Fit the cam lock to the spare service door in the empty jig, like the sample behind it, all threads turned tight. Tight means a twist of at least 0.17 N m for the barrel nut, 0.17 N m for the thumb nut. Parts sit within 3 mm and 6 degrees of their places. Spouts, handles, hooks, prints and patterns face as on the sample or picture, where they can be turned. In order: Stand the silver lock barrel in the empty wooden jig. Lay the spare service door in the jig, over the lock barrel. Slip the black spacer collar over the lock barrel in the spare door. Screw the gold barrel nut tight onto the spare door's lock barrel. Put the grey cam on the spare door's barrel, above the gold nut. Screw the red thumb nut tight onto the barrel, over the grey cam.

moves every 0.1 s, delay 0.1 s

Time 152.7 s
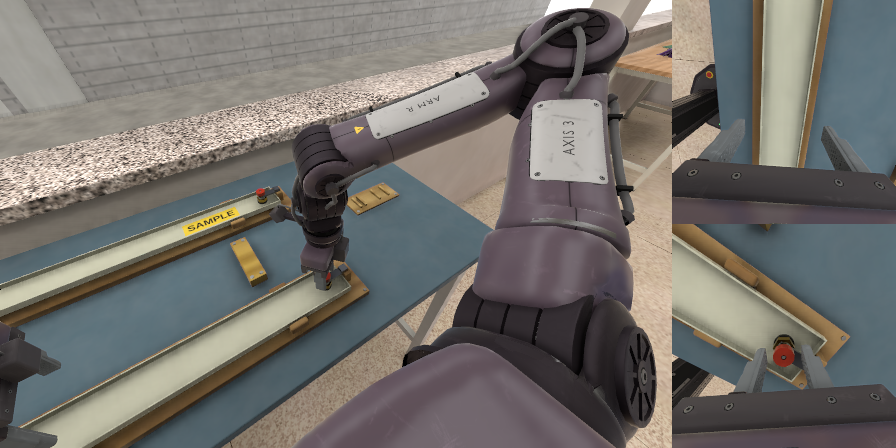C545 R497621331500600500529500596042e566523333 L407607271500600500444500583092e391520201

R500466499e505484490
R501460498e505478485
R500465498e502478485
R500475499e499481487
R500487499e498488493
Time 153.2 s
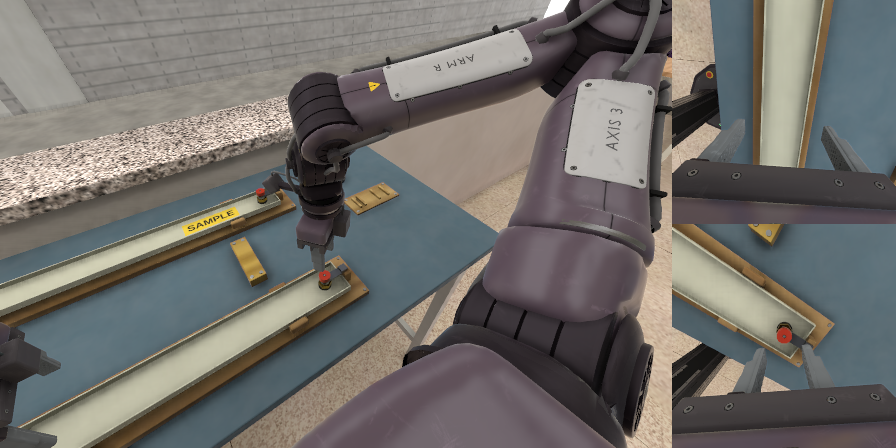C545 R496603331500600500530500596042e569513326 L407607271500600500444500583092e391519201

hold
hold
R501500500
hold
hold
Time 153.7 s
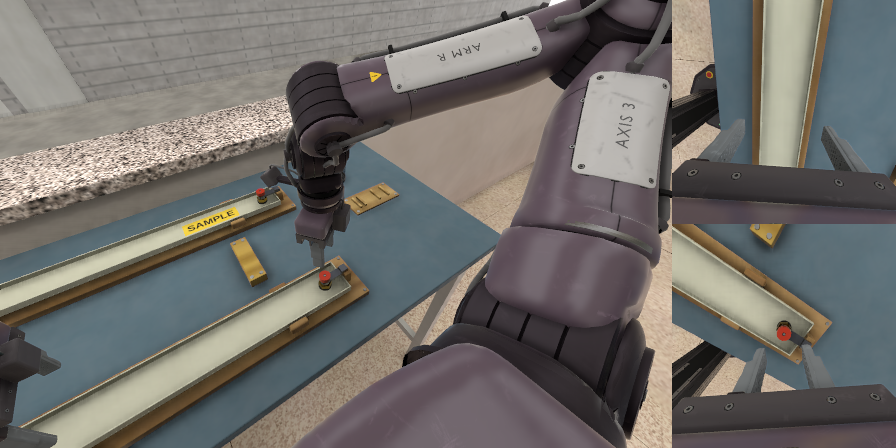C545 R496602331500600500530500596042e569513326 L407607271500600500444500583092e391520201

hold
hold
hold
hold
hold
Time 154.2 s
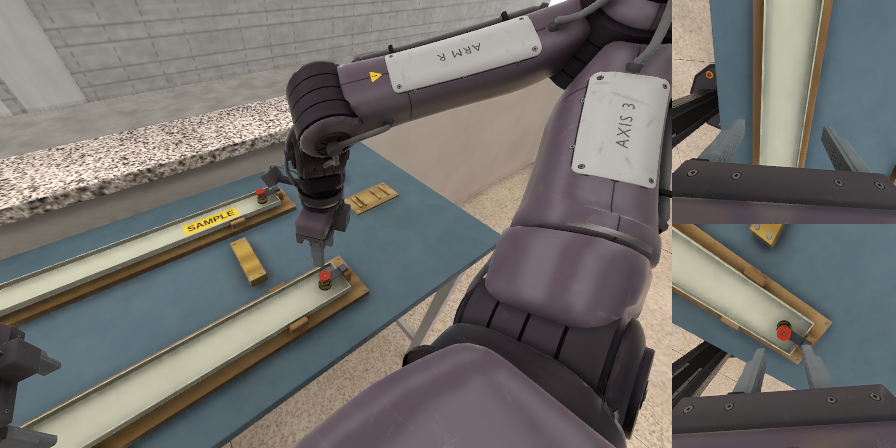C545 R496602331500600500530500596042e569513326 L407607271500600500444500583092e391520201

hold
hold
hold
hold
hold
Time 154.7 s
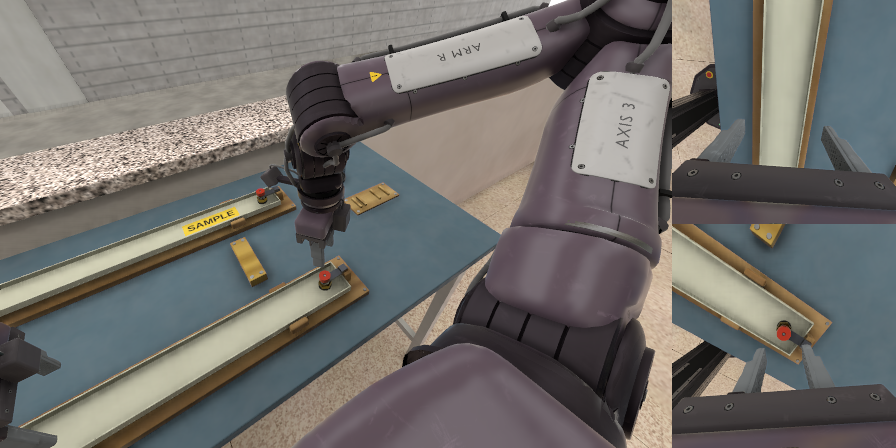C545 R496602331500600500530500596042e569513326 L407607271500600500444500583092e391520201

done
